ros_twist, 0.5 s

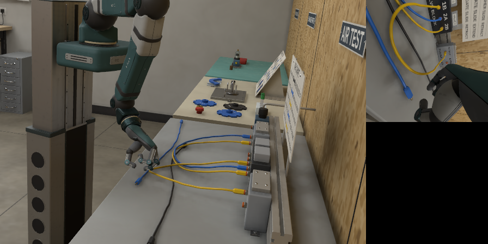R 357 -186 47, 9 -58 -81, 99 15 1, 14, tips 18 27 106, 17 67 108, 6 43 74. Base. Camera 978 -1271 582, -39 88 -28, 90 43 9

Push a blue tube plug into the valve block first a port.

twist: {linear: {x: -0.001, y: 0.000, z: -0.013}, angular: {x: 0.00, y: 0.01, z: 0.01}}
gripper: {position: 0.012}
thumb: {thumb_x: 0.000, thumb_y: 0.005, thumb_z: -0.001}
index: {index_x: 0.001, index_y: -0.004, index_z: -0.001}
middle: {middle_x: 0.000, middle_y: 0.000, middle_z: 0.000}
cmd_vel: {linear: {x: 0.000, y: 0.000}, angular: {z: 0.000}}
